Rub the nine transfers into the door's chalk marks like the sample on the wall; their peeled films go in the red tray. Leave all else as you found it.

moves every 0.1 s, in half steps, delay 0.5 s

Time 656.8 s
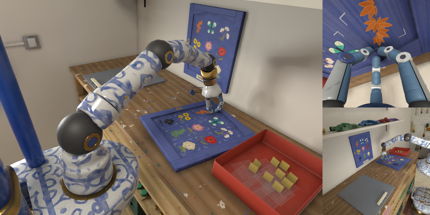C532 R569643470525597496558488581013t500482650i513504648m490506647e499561416

R483500507499466515500
R483500507499466515500
R483500507499466515500
R483500507499468515500
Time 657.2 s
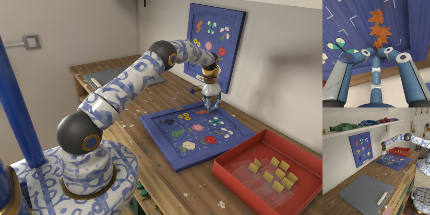C532 R565642472514599500535495594008t500488647i511506647m490506647e502561414

R491500504499480511500
hold
hold
hold
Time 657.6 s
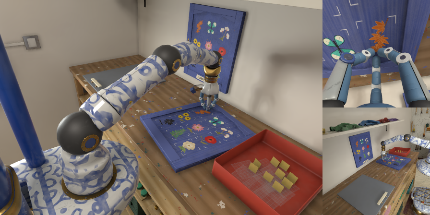C532 R561642473504600501514499599007t500488647i511506647m490506647e505565413

R485514494
R474522490
R478520490
R493516496
